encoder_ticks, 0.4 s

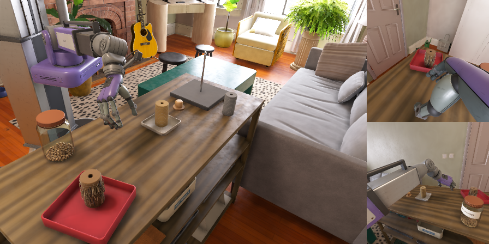R joints 42 102 133 -24 -60 77, 576 -550 132, 50 -13 -86, -25 -97 0, 65, tips 15 7 122, 21 87 123, 4 88 123, -13 87 119, -28 89 104. Torso joints 414. Base. Camera 841 -1162 568, -12 82 -56, 98 19 7
2522,3208,133,1771,1360,2927,65,15,7,122,21,87,123,4,88,123,-13,87,119,-28,89,104,414,0,0,2048

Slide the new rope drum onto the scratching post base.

2438,3224,82,1771,1339,2923,65,15,7,122,21,87,123,4,88,123,-13,87,119,-28,90,104,414,0,0,2048
